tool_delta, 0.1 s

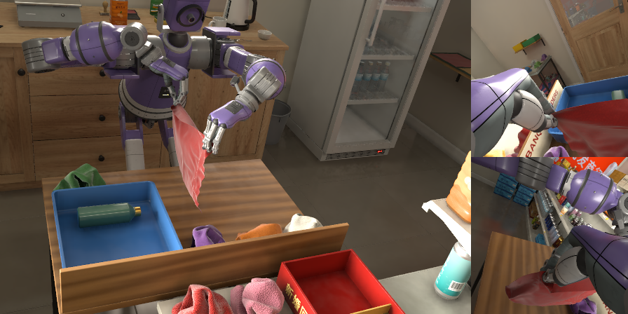R -76 639 1340, 17 98 -2, 98 -17 -9, 0, tips 14 44 125, 22 51 126, 4 47 126, -12 47 122. L 29 639 1089, -29 94 -17, 55 31 77, 0, tips 14 -39 125, 19 -50 125, 5 -48 126, -12 -46 122. Base. Camera 927, 8 52 85, 99 -16 0

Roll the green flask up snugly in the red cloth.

R500500500t502516494i498490497m501496498r500501500 L500500500500500500500t503479492i500512495m500506496r500499500 B500500500
